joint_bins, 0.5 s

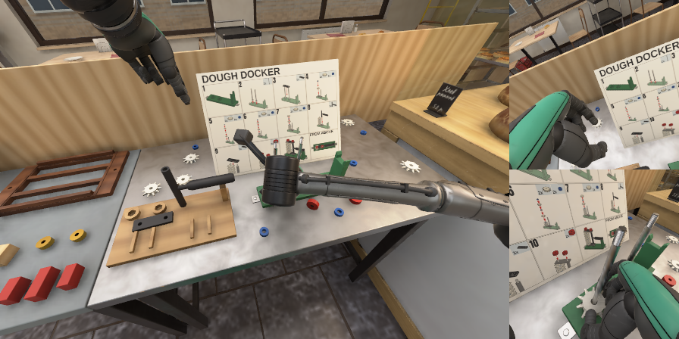R joints 93 25 -89 114 34 -95 133, 539 22 44, 27 35 -90, 79 -62 -1, 18, tips 17 24 107, 17 68 108, 6 45 62, -10 43 56, -22 42 51. L joints 126 60 -79 115 75 -94 87, 548 203 282, 13 -23 -97, -87 -49 0, 17, tips 15 -25 124, 15 -70 126, 6 -43 74, -10 -40 66, -21 -39 59. Torso joints 135. Base. Head 8 28. Camera 211 13 412, 71 12 -69, 13 -99 -4

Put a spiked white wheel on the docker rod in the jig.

127 128 128 127 127 129 128 44 128 124 130 127 133 130 128 128 128 128 128 128 128 128 128 128 128 128 128 128 128 128 45 128 128 128 128 128 128 128 128 128 128 128 128 128 128 128 128 128 128 128 128 128
